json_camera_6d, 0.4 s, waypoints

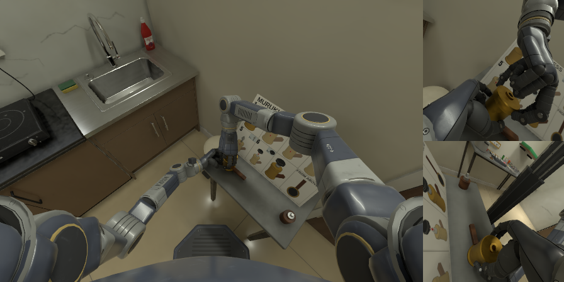R 85 68 752, 1 54 84, -2 84 -54, 59, tips 14 11 124, 24 84 125, 6 85 125, -10 40 61, -21 40 55. L 80 93 791, 95 28 12, -17 83 -53, 34, tips 15 -13 124, 15 -80 125, 6 -45 63, -10 -42 56, -22 -42 51. Base. Head 0 57. Camera 763, 0 -54 -84
{"right": {"position": [0.085, 0.068, 0.752], "rotation": [1.000, 0.014, -0.018, -0.021, 0.843, -0.537], "gripper": 0.059, "thumb": [0.014, 0.011, 0.124], "index": [0.024, 0.084, 0.125], "middle": [0.006, 0.085, 0.125], "ring": [-0.010, 0.040, 0.061], "little": [-0.021, 0.040, 0.055]}, "left": {"position": [0.080, 0.093, 0.791], "rotation": [0.250, -0.483, -0.839, -0.171, 0.831, -0.529], "gripper": 0.034, "thumb": [0.015, -0.013, 0.124], "index": [0.015, -0.080, 0.125], "middle": [0.006, -0.045, 0.063], "ring": [-0.010, -0.042, 0.056], "little": [-0.022, -0.042, 0.051]}, "base": [0.000, 0.000, 0.000], "head": [0.001, 1.000]}

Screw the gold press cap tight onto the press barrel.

{"right": {"position": [0.086, 0.069, 0.752], "rotation": [0.716, 0.586, -0.378, -0.698, 0.606, -0.382], "gripper": 0.044, "thumb": [0.017, 0.034, 0.122], "index": [0.023, 0.072, 0.124], "middle": [0.005, 0.071, 0.123], "ring": [-0.010, 0.041, 0.058], "little": [-0.021, 0.041, 0.052]}, "left": {"position": [0.080, 0.093, 0.791], "rotation": [0.250, -0.484, -0.839, -0.171, 0.831, -0.530], "gripper": 0.019, "thumb": [0.016, -0.039, 0.120], "index": [0.018, -0.054, 0.120], "middle": [0.006, -0.045, 0.062], "ring": [-0.010, -0.042, 0.057], "little": [-0.021, -0.041, 0.051]}, "base": [0.000, 0.000, 0.000], "head": [0.002, 0.999]}
